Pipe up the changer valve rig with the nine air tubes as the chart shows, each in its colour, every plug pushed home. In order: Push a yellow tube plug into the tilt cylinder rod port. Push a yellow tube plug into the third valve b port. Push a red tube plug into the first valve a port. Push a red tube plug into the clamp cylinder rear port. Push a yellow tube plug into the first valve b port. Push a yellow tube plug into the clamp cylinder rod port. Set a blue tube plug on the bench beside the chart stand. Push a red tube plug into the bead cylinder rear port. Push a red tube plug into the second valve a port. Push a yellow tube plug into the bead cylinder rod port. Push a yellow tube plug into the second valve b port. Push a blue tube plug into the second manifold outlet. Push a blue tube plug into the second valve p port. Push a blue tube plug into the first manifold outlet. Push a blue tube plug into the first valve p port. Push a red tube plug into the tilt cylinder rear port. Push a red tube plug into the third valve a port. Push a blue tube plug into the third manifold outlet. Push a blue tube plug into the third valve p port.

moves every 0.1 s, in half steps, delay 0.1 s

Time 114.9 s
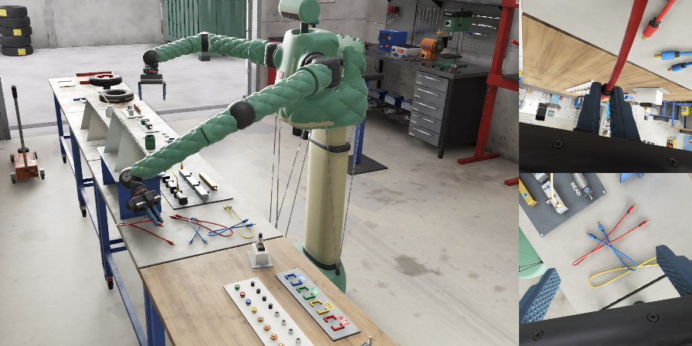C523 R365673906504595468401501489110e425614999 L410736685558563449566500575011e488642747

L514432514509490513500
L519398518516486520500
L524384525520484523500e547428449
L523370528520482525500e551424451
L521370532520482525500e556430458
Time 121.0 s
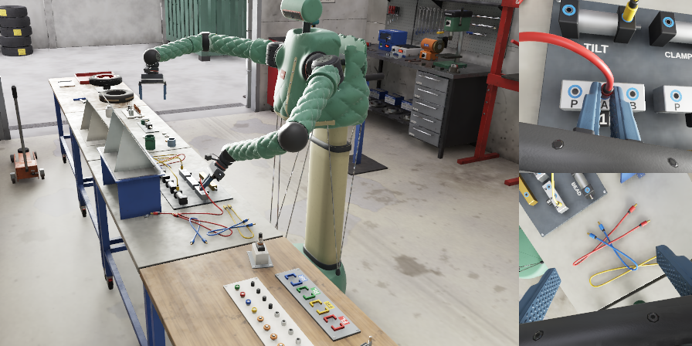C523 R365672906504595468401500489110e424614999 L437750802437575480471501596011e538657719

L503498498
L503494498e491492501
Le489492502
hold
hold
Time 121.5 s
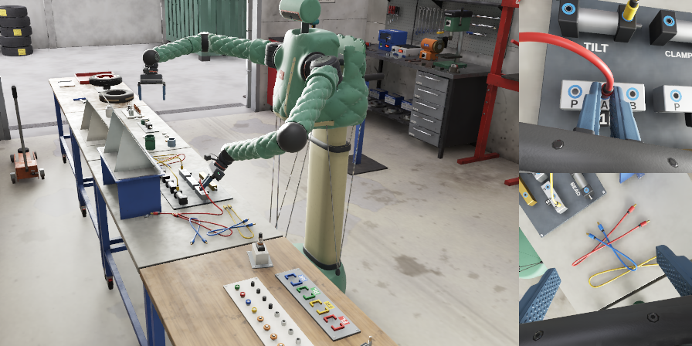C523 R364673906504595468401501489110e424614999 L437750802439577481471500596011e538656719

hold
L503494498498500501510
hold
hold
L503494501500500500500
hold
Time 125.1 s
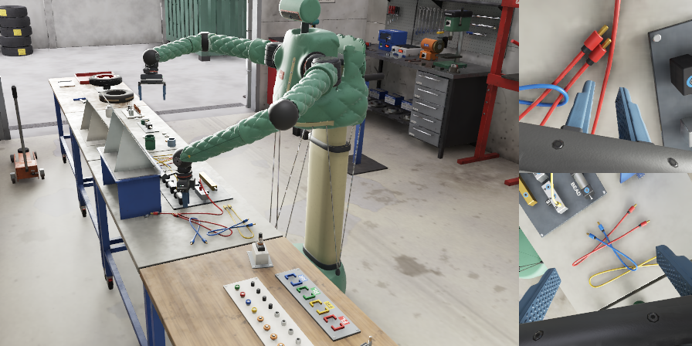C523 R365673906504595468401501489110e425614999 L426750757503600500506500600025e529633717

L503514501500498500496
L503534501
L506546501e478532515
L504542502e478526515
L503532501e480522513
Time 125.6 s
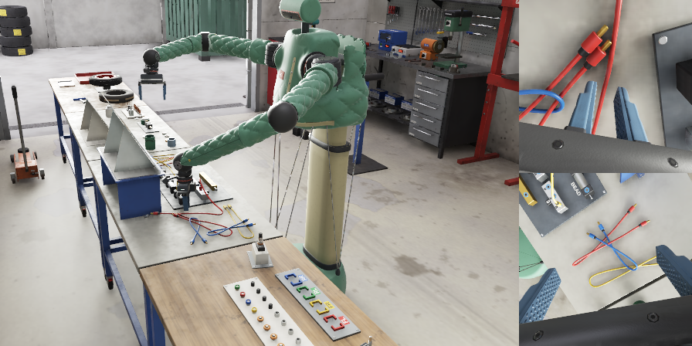C523 R365673906504595468401501489110e425614999 L426756757504600500505500600021e527636719

L504524499e482522512
L506512498e487516509
hold
hold
L502498499501500502485
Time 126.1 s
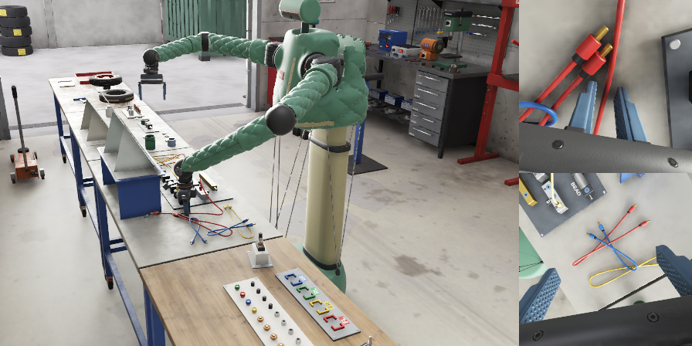C523 R365672906504595468401501489110e425614999 L427762757503600500505500600021e526639719

hold
hold
L503496501
hold
hold
L502498499498500501497
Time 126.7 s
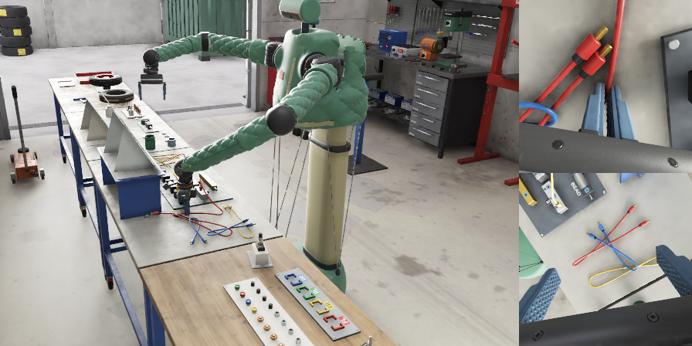C523 R365672906504595468401501489110e425614999 L426762757503600500505500600005e526639719

hold
L503498501500500500500
hold
hold
L517490500500498500508
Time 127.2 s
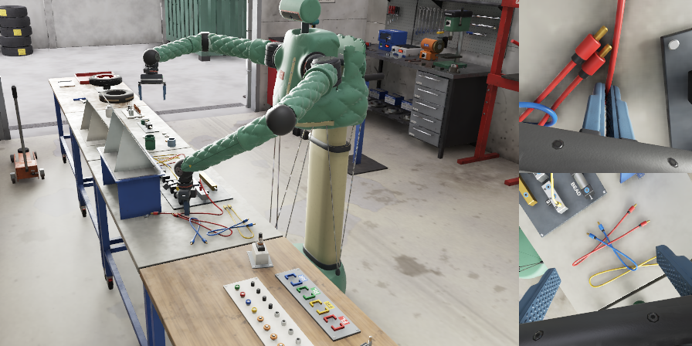C523 R365672906504595468401501489110e425614999 L426762757503600500505500600004e526639719

L537484504499496498500
L562484509499492498500
L577492518502490499500e539496483
L587496526502486499500e542500484
L582498536500484500500e531500489
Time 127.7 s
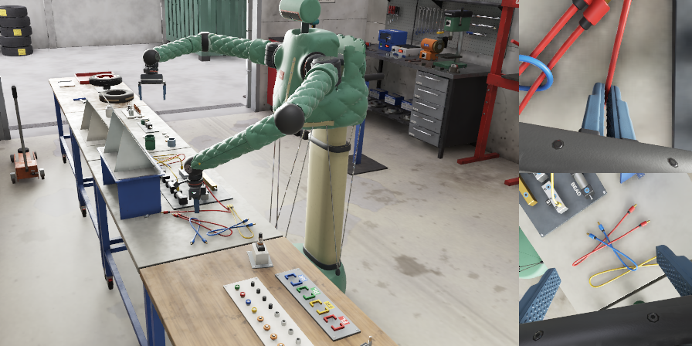C523 R365672906504595468401500489110e425614999 L441759761503600500498500600005e537636715

L575502544500482500500
L567504546500482500500
L546504536502488499500
L531506525502492499521
L517500510
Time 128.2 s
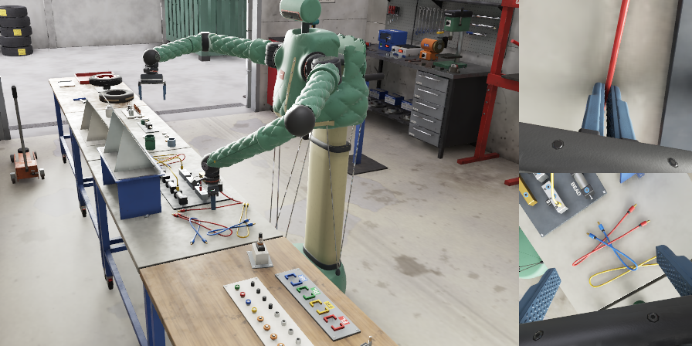C523 R365672906504595468401501489110e425614999 L455761770504600500486500599005e543637713

L507492503500498500500
L502472499
L502456499e494480499
L502448499
L502452499
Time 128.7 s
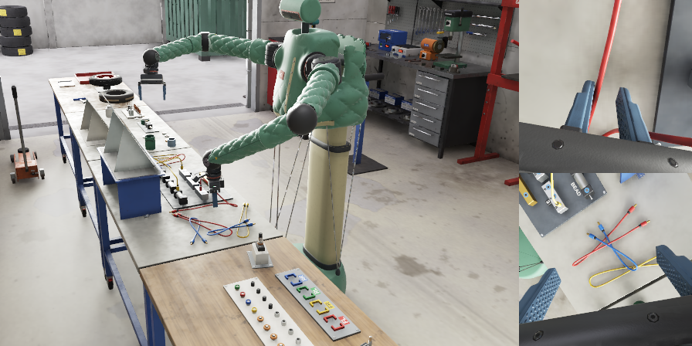C523 R365672906504595468401501489110e424614999 L456755771504600500484500599026e545635712

L502466499
hold
hold
hold
hold
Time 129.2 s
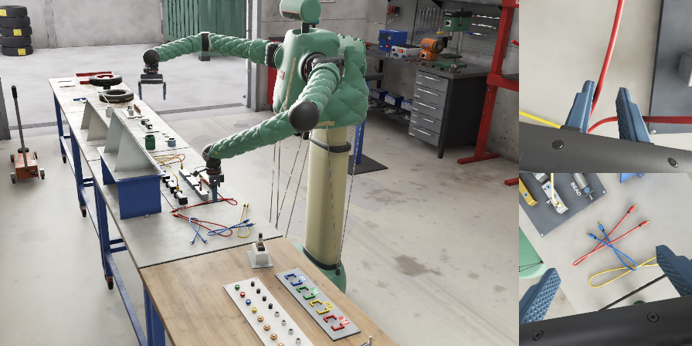C523 R365672906504595468401501489110e424614999 L456750771504600501484500599026e547632711

L503498501500500500495
hold
hold
hold
hold
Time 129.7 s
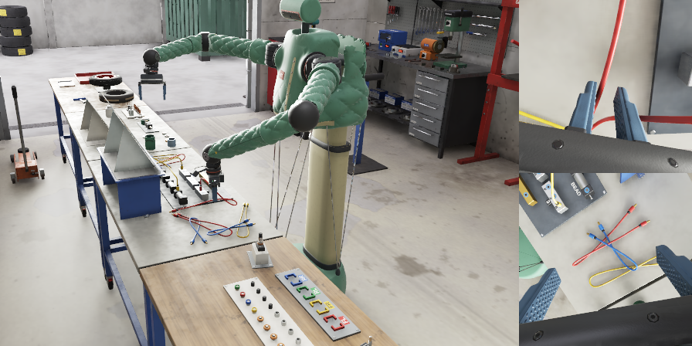C523 R365672906504595468401501489110e424614999 L456750771504600500484500599021e547632711

L502496499
L502490499
L502472499
L502454499
L502430499e501468497
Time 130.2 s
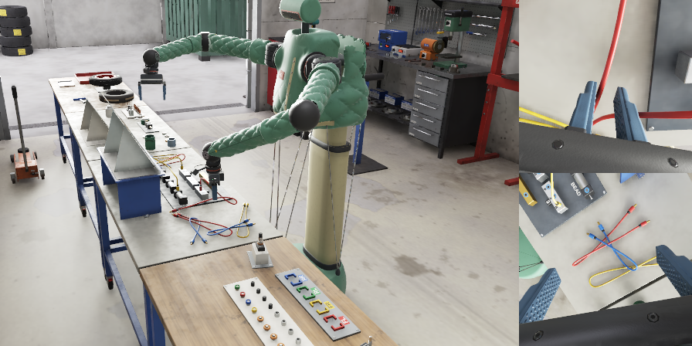C523 R365673906504595468401501489110e424614999 L456747771504600501484500599021e547631711

L500414500500502500500
L503406501499510498500
L508412502498520494505
L512424504498534489500e487462502
L513434505497546488500e476464504
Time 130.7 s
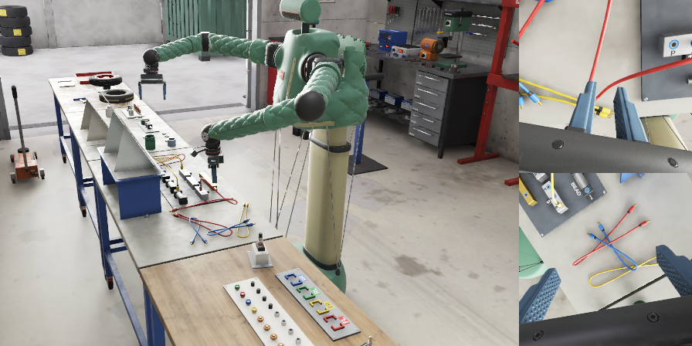C523 R365672906504595468401501489110e425614999 L456726771506600499494501600021e552622709

L514442507494552487500e471464507
L516448506494554487500
L515448504492554488500
L513452501492552488500
L507464500491554490500e465476512
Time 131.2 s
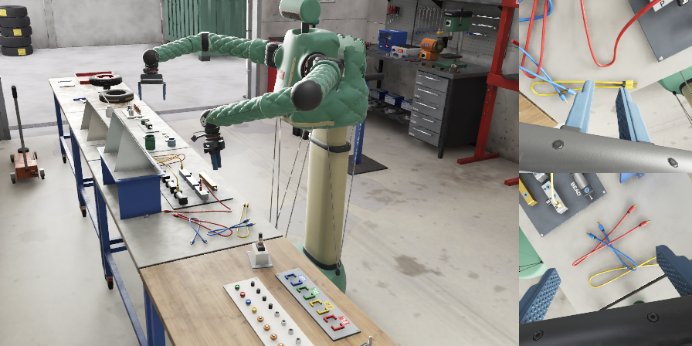C523 R365673906504595468401501489110e424614999 L459711772514598489540505591026e549613710

L498480497489554491500e458480513
L487496492487554492500e452486515
L482506488487552492500e452490515
L479510487487554495500e455494516
L479512487486554497500e461496514
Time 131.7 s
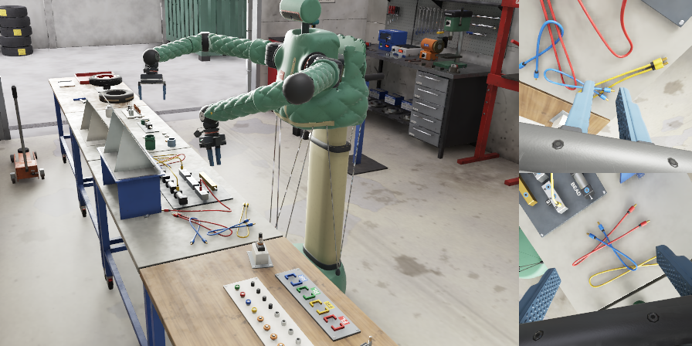C523 R365672906504595468401501489110e424614999 L456709771512595472578508562026e541607712

L478510488486554497500e465492512
L478508488486554497500e466494513
L476510490486554500500e472492509
Re489508488 L476512490487554502500
L474508491486556504500e491508504
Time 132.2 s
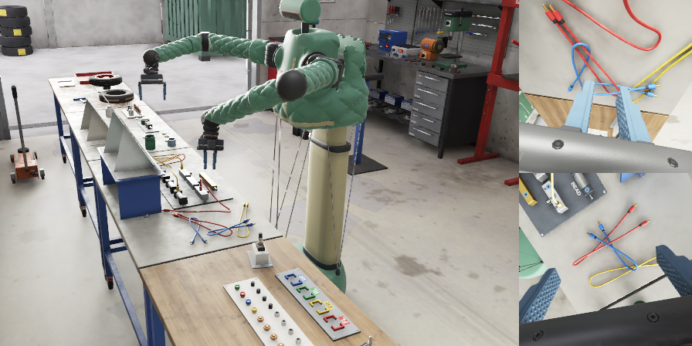C523 R365672906504595468401500489110e424614999 L449712768495590457599511511026e534604715

Re488508486 L477514491486556504500e507534496
L476510492486556504500e510532493
L473508492487554506500e508518494
L474514493488556508500e517534493
L472514495490554509500e528540488
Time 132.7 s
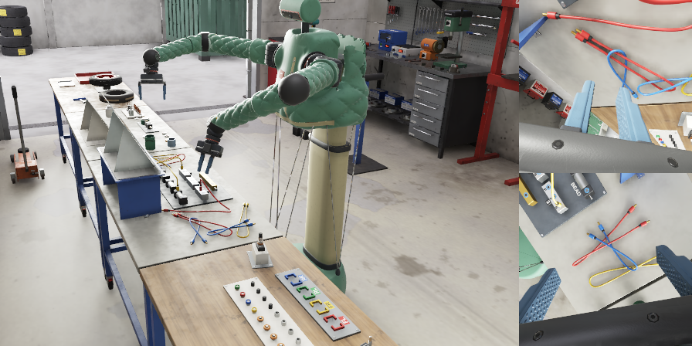C523 R365672906504595468401500489110e424614999 L442716766472585455593514466026e537608713

L471526493490554509500
L467544493491554511500e519544492
L461566492492554510500
L457582490493554512500e512566497
L454586490495554513500e501562502
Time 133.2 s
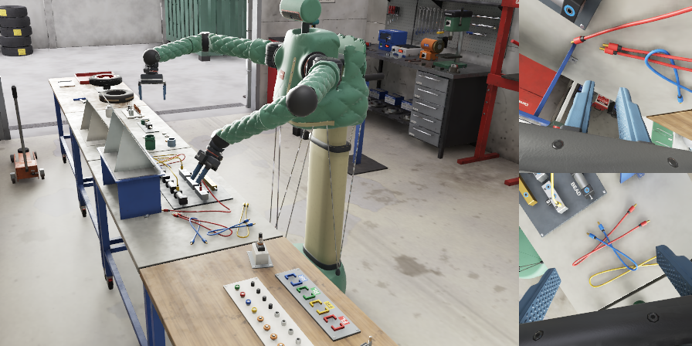C523 R365672906504595468401501489110e424614999 L433727765446578468566515426026e544618711

L459590489496554512500e495552503
L466576492498546511500e487542506
L474558493499536510500e484536508
L488534496499520506500e487526506
L496512498499508503500e489516505
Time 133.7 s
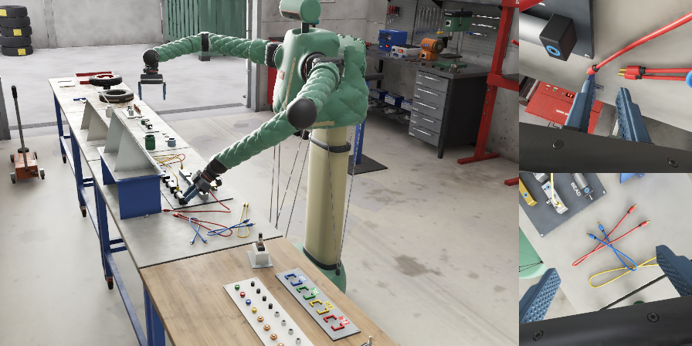C523 R365672906504595468401501489110e424614999 L423747763431572491530517406026e545630711

Le488504503
hold
hold
hold
hold
hold
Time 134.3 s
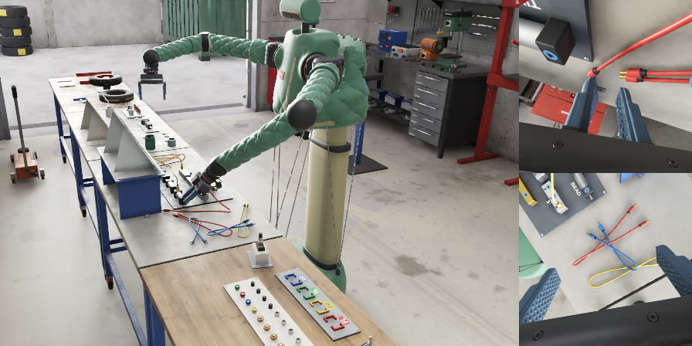C523 R365672906504595468401501489110e424615999 L423747763430571492529517406026e545631711

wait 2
L483506500494510502496
L461512500488520503500
L443518502484530506500
L439520502483532507500
L439522502484532508500
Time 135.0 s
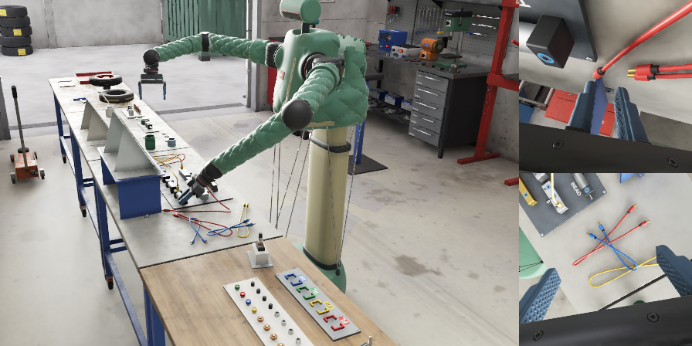C523 R365672906504595468401501489110e424615999 L416750763428569495517511402022e539632713

L443522502487530509500
L458524499491520508500
L474526501494512506500
L488526501
L494522499
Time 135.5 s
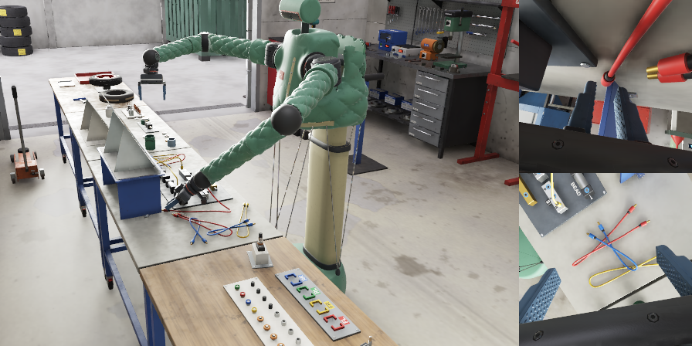C523 R365672906504595468401501489110e425614999 L402757763424565505494500400022e531640718

L500512500
hold
hold
L502498499500500500478
hold
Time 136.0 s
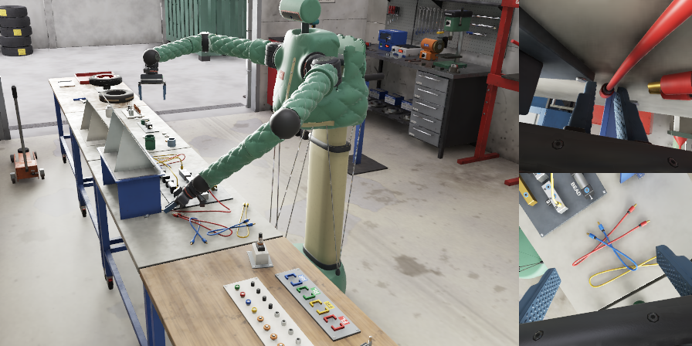C523 R365672906504595468401501489110e425614999 L401760764424564505494500400022e530642718

hold
hold
hold
hold
L506474498
L515446497
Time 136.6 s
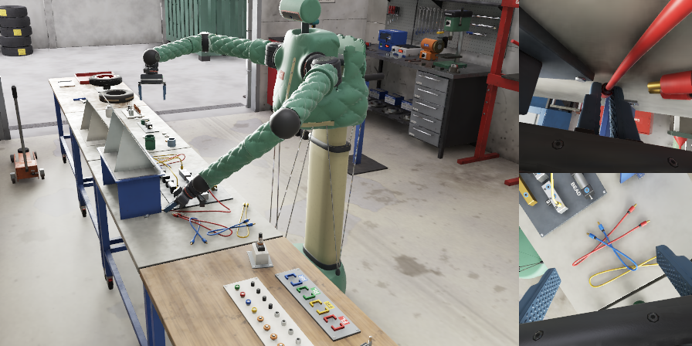C523 R365672906504595468401501489110e425614999 L401760763424565505494500400011e530642718

L535424491
L557412488500498500500
L567400491501488497500
L561392498501478497500e547442480
L544382509501464494500e539462486
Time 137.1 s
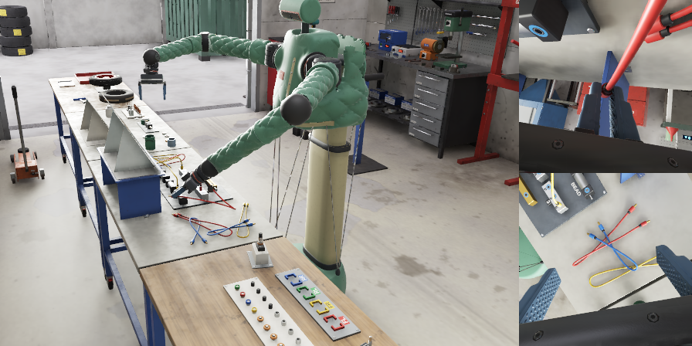C523 R365672906504595468401500489110e425614999 L412739762424565500500500400011e540626713

L530378516500454493500
L520368523502446492500
L517366525502444492500
L518368527502444492500
L518370527503444493500
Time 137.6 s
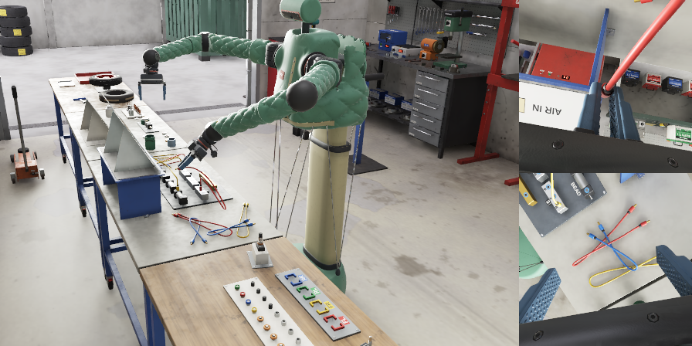C523 R365673906504595468401501489110e424614999 L419707766434570471541500409011e544613711

L518376527506444494500
L518384527506442494500e432446531
L514418524506442494500
L506454523506442494500
L499486520507440496500
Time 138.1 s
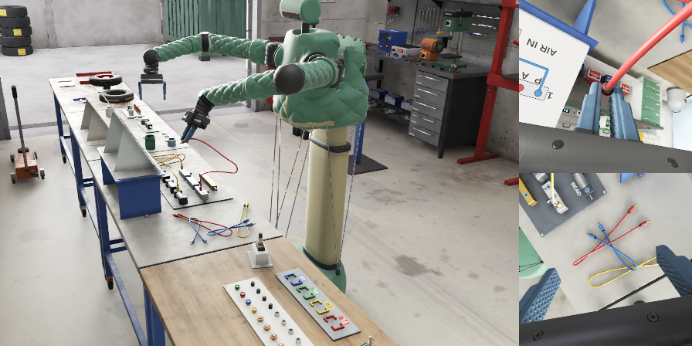C523 R365672906504595468401501489110e424615999 L423681773459574447579501439011e532600716

L496502519507440496500e408498545
L495510518508440497500e415500545
L495508521508440497500e423510542
L498512523509440499500
L497508524509442499500e440530533
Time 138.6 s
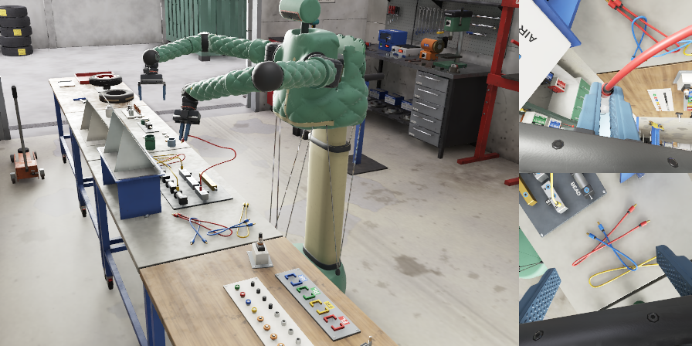C523 R365673906504595468401501489110e424614999 L421683778492579439599500487011e514599726

L498510523510442501500e440502540
L497510524508442502500e445492540
L495510525507442503500e449496539
L493510526509442503500e454498536
L493510526508442504500e457492536
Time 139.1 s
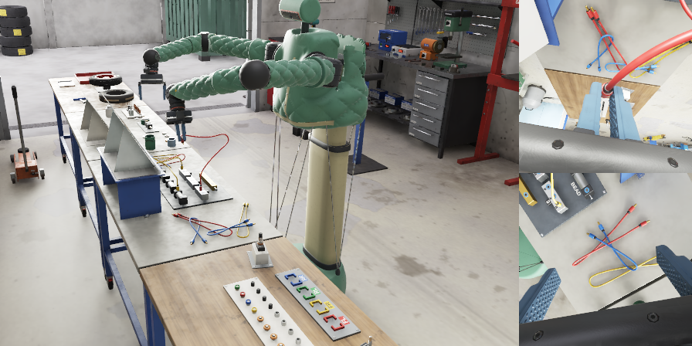C523 R365673906504595468401501489110e425614999 L419686785523584451590500543011e500599735

L493508526509442506500e462504530
L493510526506442506500
L492510527507442507500
L490510528506442508500
L490512528506442508500
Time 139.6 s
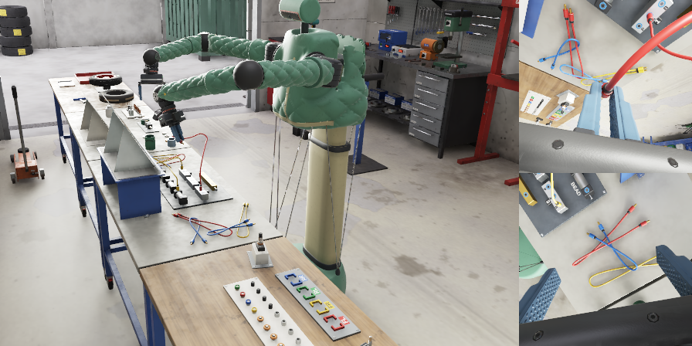C523 R365672906504595468401501489110e424614999 L417689792538588470561500579011e496601738

L486516526504444507500e478532515
L481524525503442508500
L474534522502442511500
L472542519502442511500
L469546518501442509500
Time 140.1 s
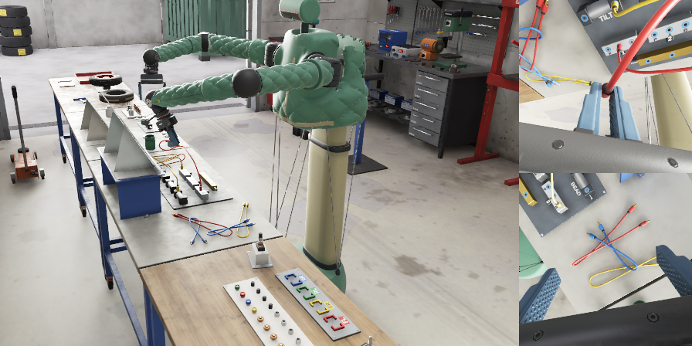C523 R365673906504595468401501489110e425614999 L411696798541591494514501599011e494609739

L468548517499442510500
L469554518499446513500
L473560518497454517500
L487582523493468526500
L498596526489486534500
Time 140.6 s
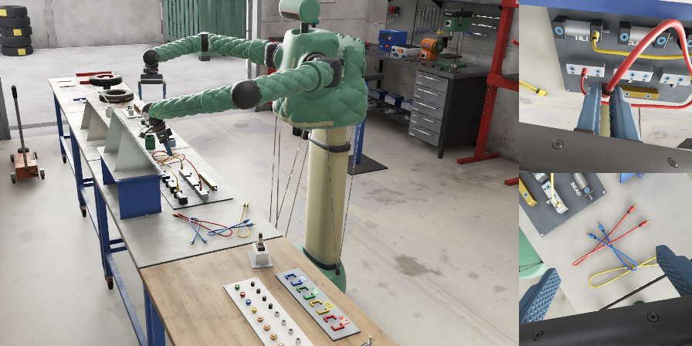C523 R365673906504595468401501489110e425614999 L403711803530595510468501595011e493620739

L507600524485498542500
L508592523482504548500
L508566516482508553500e513520491
L509540510484508554500e519508485
L509522506484506554500
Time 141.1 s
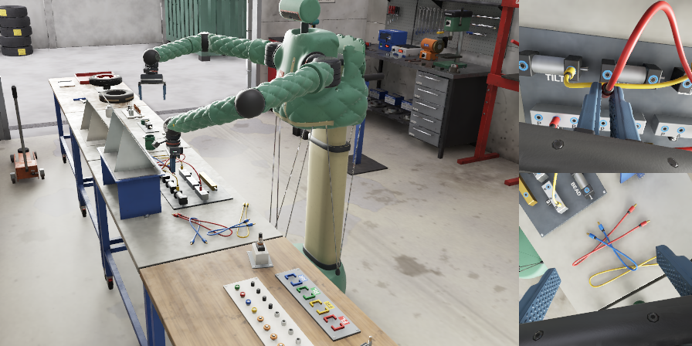C523 R365672906504595468401501489110e425614999 L403734809486599495468500595011e499627735

L508518504482506556500
L504516502484506554500
L505522504486506551500
L503526501489504541500
L500526500491502530500e507556507
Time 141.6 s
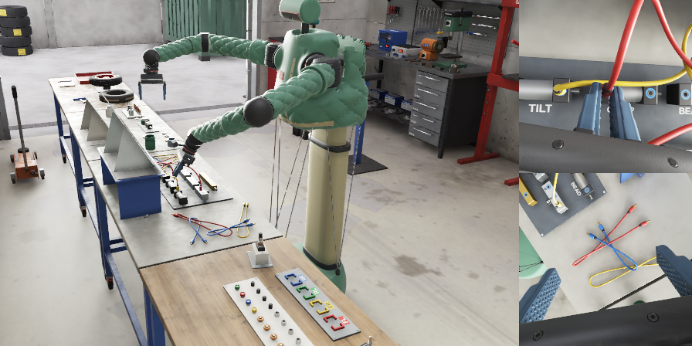C523 R365672906504595468401501489110e424615999 L405739811447584485472499596011e505635731

L499518498495500518500e500532507
hold
hold
hold
hold
L504508499498500501500
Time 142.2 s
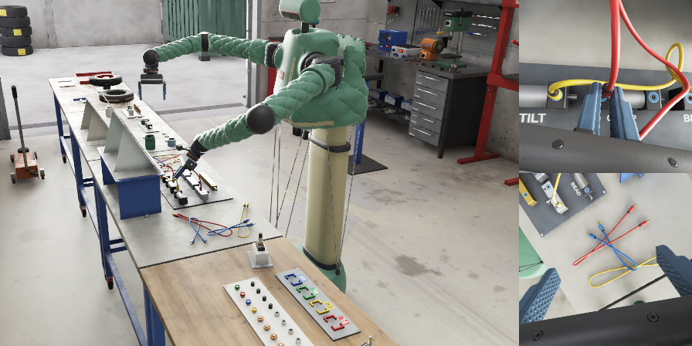C523 R365673906504595468401501489110e424614999 L404742810438577483473499596011e507642731

L504520499
L503524501498498501500
L502520499
L502512499
hold
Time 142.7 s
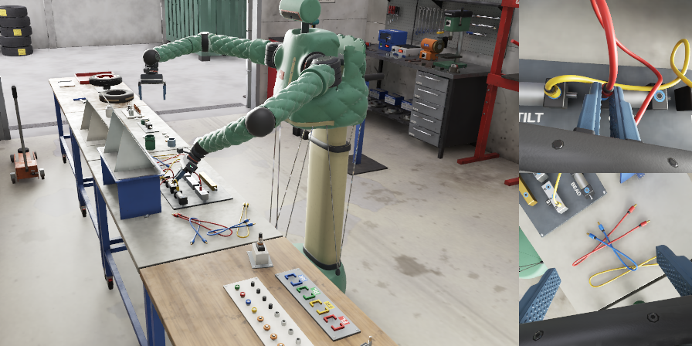C523 R365672906504595468401501489110e424614999 L404746810438576481472500596011e507645732

hold
L502510499
L502520499
L502534499501500497500e486516514
L501542497502500496500e484516516
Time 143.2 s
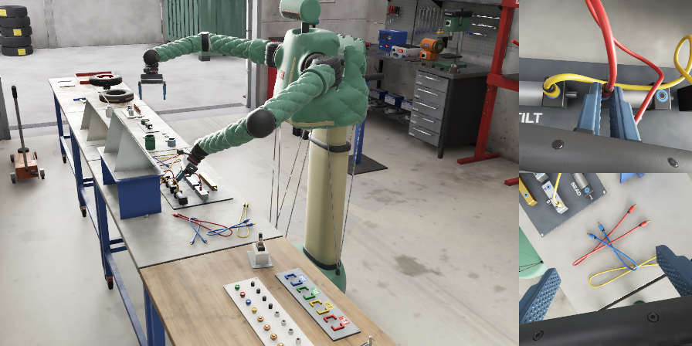C523 R365672906504595468401500489110e424614999 L404748810438576481472500596011e507647732

L501542497503502493500e486516514
L501532497503502493500
L501518497501500494500
L503502498501500497500
L503496498
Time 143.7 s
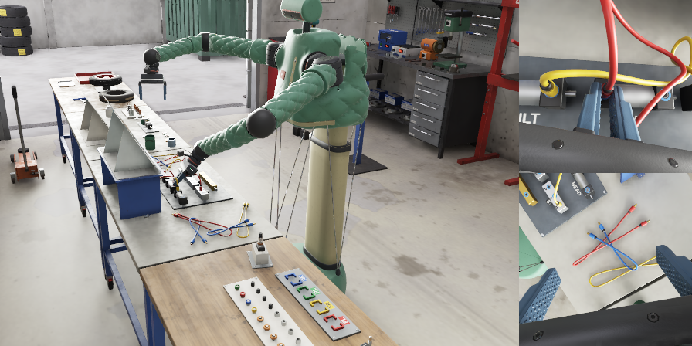C523 R365673906504595468401501489110e424615999 L404749810437576481472500596011e507648733

L503494498
L503492498500500500500
hold
hold
hold
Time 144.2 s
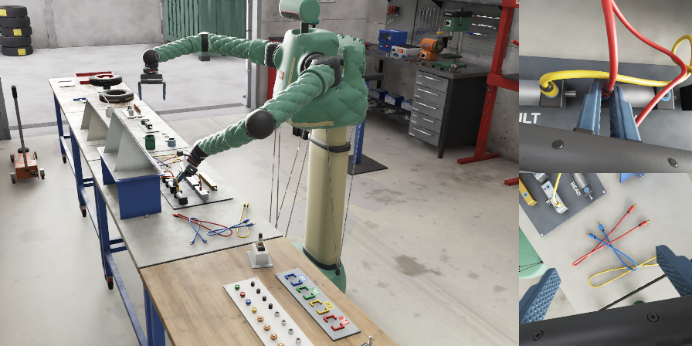C523 R365672906504595468401501489110e425614999 L404749810438577482472500596011e507647732

L503492501498500501510
hold
hold
hold
hold
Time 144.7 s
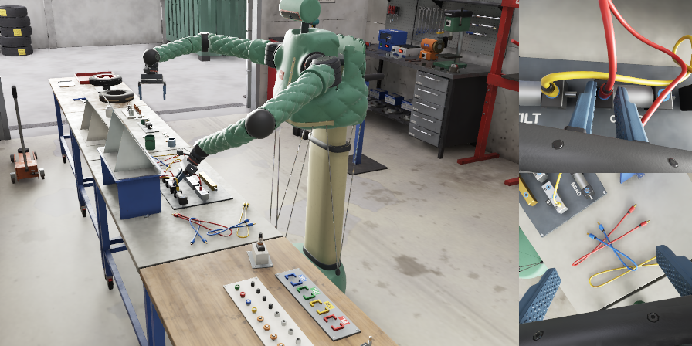C523 R365672906504595468401500489110e424614999 L404748810438576481472500596021e507647732

L504496499
L510490501e494492502
L518474502e499484496
L529456507e504480492
L540434509502498499500e512470485
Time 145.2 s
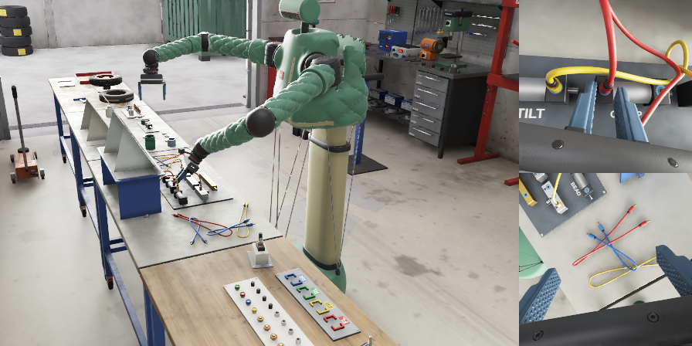C523 R365673906504595468401501489110e424614999 L407744811438576481472501596021e508644731

L551420507502496496500e515456480
L562420492504490488500e522448475
L569426478507482478540e527446475
L577440460513474469500e536444471
L583448451518468462500
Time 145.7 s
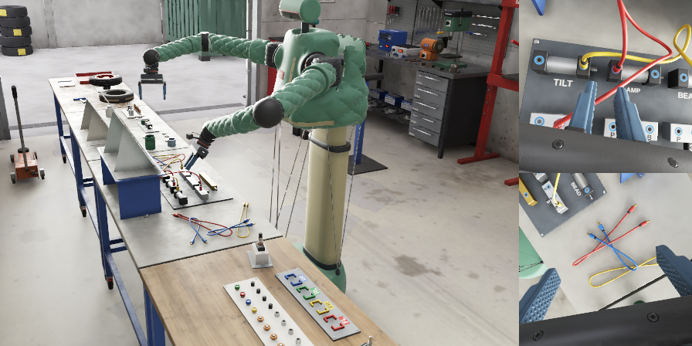C523 R365672906504595468401501489110e424614999 L421727809448583480463500593021e514634725

L586460445523464458500
L587472446524464457500e558472468
L587488446526464461500e562484470
L586500449529464461500
L587510451533462463500
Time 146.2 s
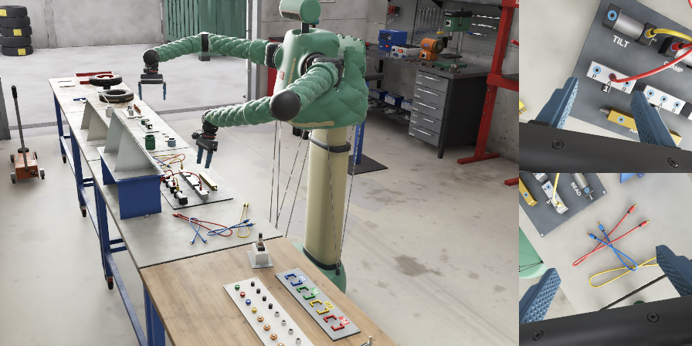C523 R365672906504595468401501489110e424615999 L442720796485598488437500578061e530624716

L584512453534464465500
L583514451536464468500
L581512453539464472500e589516479
L579510456538464474500
L581510455539464476500
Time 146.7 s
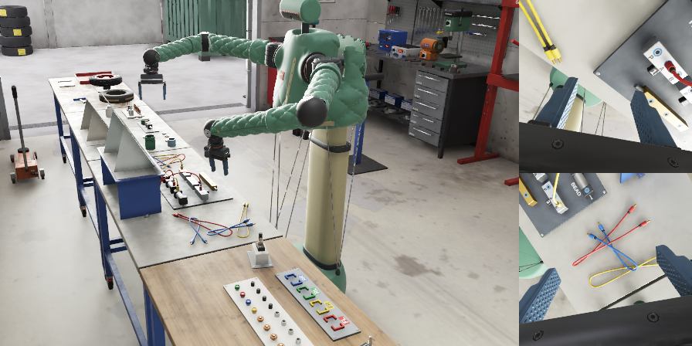C523 R365672906504595468401501489110e424615999 L463723784512597520416500554061e554628709

L576516456542466479500
L569524459539468483500
L562542463537470487500
L559562465535470488500
L555574468535474491500e544534504
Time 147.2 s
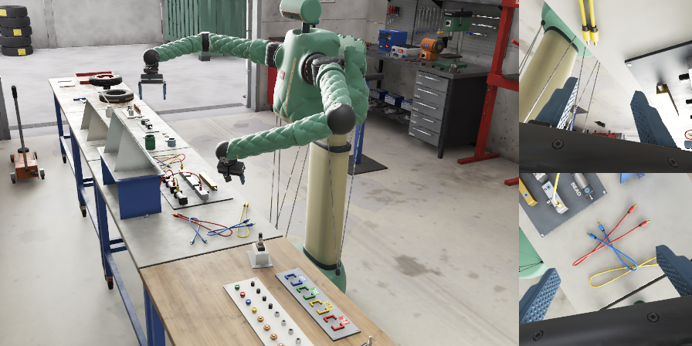C523 R365672906504595468401500489110e424614999 L480731774516582556404500527061e580633706

L548574470532476493500e532532505
L543568474527478497500e521530505
L534556479522482497500e513532505
L521530488
L509510496504496499500
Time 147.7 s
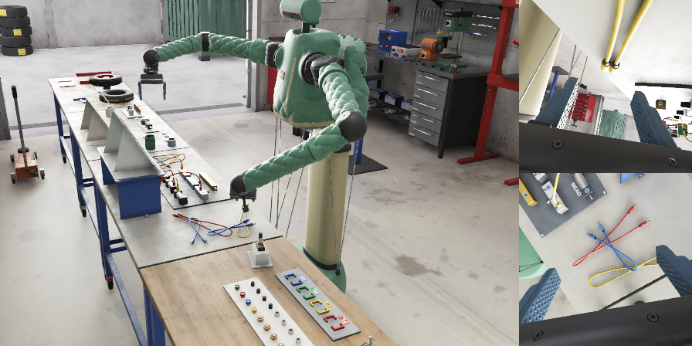C523 R365672906504595468401500489110e424614999 L491748767506565576400501508061e590640707

hold
hold
hold
hold
L499496503
L501496504
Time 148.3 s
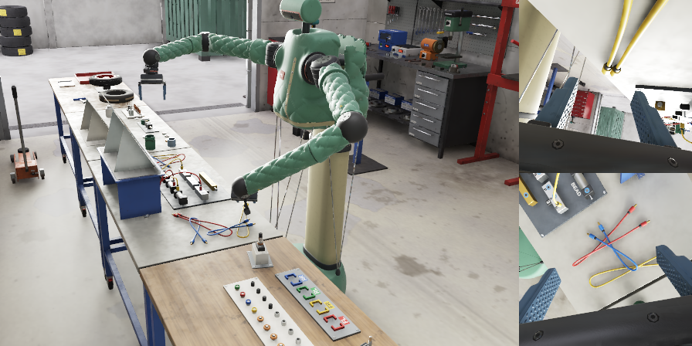C523 R365672906504595468401501489110e424614999 L491748767506564576400501507061e591641707

hold
hold
hold
L501510487501500502460
L502524474501500502460
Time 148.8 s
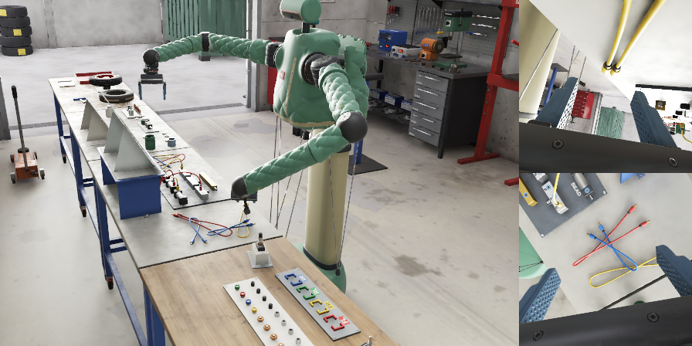C523 R365672906504595468401500489110e424614999 L491749766506564576400500507061e591642708

L503536469500500500460
L504538471498500501460
L504536481
L503528493
L501518502
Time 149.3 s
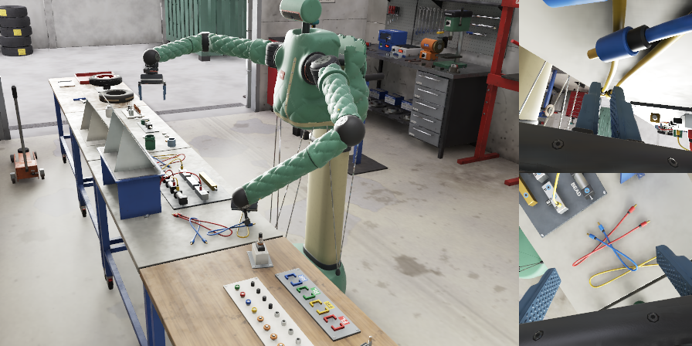C523 R365672905504595468401501489110e424614999 L491758760505564576400500507013e589646708

L499508503500500500523
L497502502
L494502502
L492502503
L492500503
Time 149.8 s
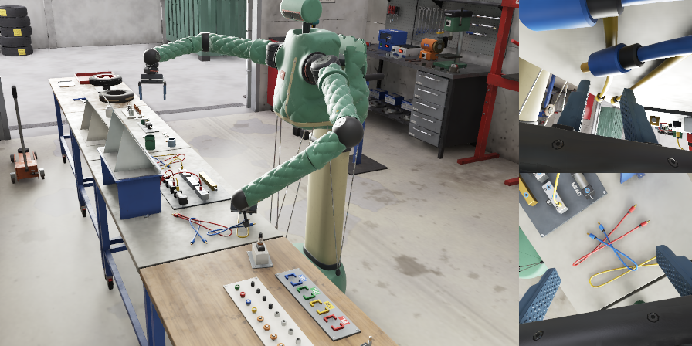C523 R365672906504595468401500489110e424614999 L490759760505564577400499508035e587647708

L495494503
L498488504500500500488
L501482504
L505480504e492490498
L505484504
